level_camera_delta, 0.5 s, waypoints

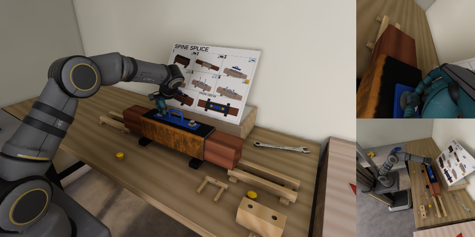R -75 394 756, 0 100 0, -40 0 92, 13, tips 14 21 90, 14 57 91, 5 37 62. Base. Camera 1348, -1 48 88, 100 2 0

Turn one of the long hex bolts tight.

R501501500500506500493t501505500i501495500m500500500 B500500500
